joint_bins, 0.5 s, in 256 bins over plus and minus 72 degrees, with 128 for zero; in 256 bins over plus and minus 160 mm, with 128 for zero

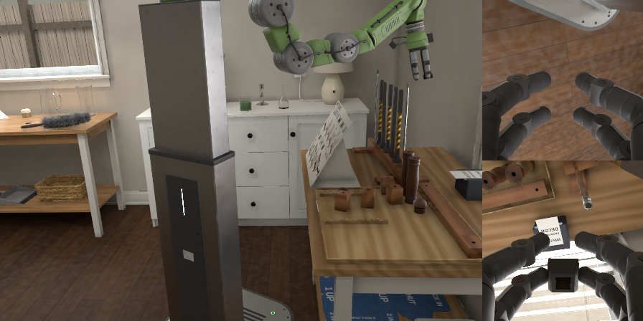R joints 35 25 59 39 108 152 60, 515 -544 1179, 3 -19 -98, 95 31 -3, 21, tips 18 -18 146, 18 19 147, -18 21 147, -18 -21 147. L joints 49 -15 1 56 144 68 144, 75 287 607, -36 -2 -93, -88 -33 34, 20, tips 18 18 146, 18 -18 146, -18 -18 146, -18 18 146. Torso joints 841. Base. Camera -1099 -920 1402, 77 56 -31, 58 -82 -5

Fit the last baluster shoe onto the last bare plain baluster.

113 154 106 116 139 127 131 44 128 128 128 128 128 128 128 126 128 128 129 127 128 128 128 128 128 128 128 41 128 128 128 128 128 128 128 128 128 128 128 128 129 128 128 128
